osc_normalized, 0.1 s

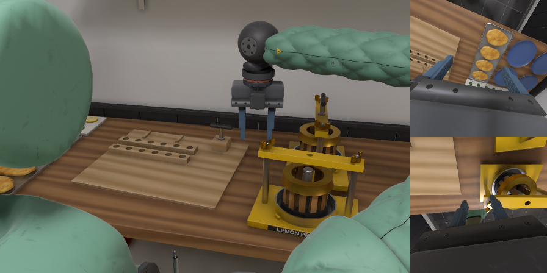R 668 -235 194, 0 0 -100, 3 -100 0, 49. L 697 377 316, 0 0 -100, 0 100 0, 110. Camera -158 -247 582, 89 14 -43, 15 -99 -2

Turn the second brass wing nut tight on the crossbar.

[-0.047, -0.024, 0.002, 0.002, 0.001, 0.081, 0.09, 0.000, -0.001, 0.000, 0.000, 0.000, 0.000, -1.00]
